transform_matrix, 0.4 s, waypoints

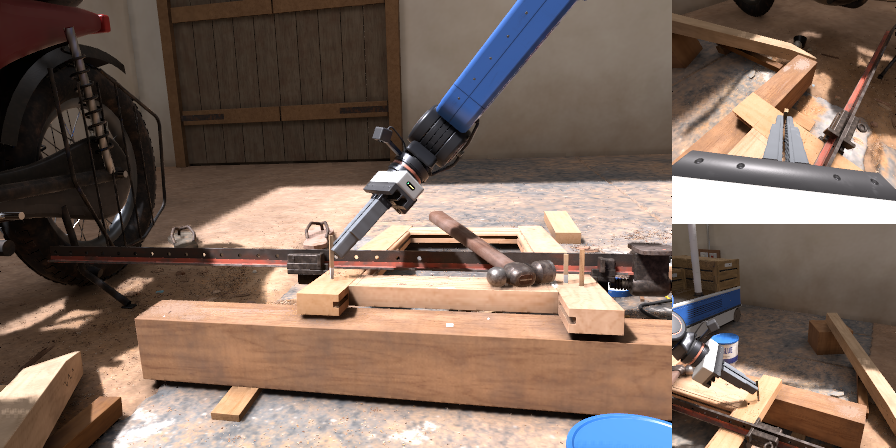R 600 915 199, -45 61 -65, 85 51 -12, 5. Camera -314 679 462, 94 25 -23, 24 -97 -6
matrix: -0.264 0.852 -0.452 0.600 0.611 0.510 0.606 0.915 0.747 -0.116 -0.655 0.199; gripper: 0.005

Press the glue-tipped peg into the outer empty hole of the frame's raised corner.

matrix: -0.264 0.852 -0.452 0.600 0.611 0.510 0.606 0.915 0.747 -0.116 -0.655 0.194; gripper: 0.000
